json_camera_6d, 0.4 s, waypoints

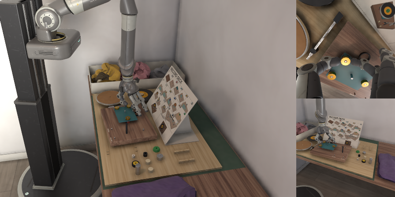R -113 48 1669, 1 88 47, 80 28 -54, 26, tips 0 -26 157, 30 105 172, 0 24 159, -30 106 171. Base. Camera 959, 3 -86 -50
{"arm": {"position": [-0.113, 0.048, 1.669], "rotation": [0.605, -0.380, 0.699, 0.796, 0.279, -0.537], "gripper": 0.026, "thumb": [0.000, -0.026, 0.157], "index": [0.030, 0.105, 0.172], "middle": [0.000, 0.024, 0.159], "ring": [-0.030, 0.106, 0.171]}, "base": [0.000, 0.000, 0.000]}

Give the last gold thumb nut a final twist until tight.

{"arm": {"position": [-0.114, 0.030, 1.650], "rotation": [0.671, -0.348, 0.655, 0.742, 0.315, -0.592], "gripper": 0.027, "thumb": [0.000, -0.026, 0.157], "index": [0.030, 0.124, 0.157], "middle": [0.000, 0.024, 0.160], "ring": [-0.030, 0.124, 0.158]}, "base": [0.000, 0.000, 0.000]}
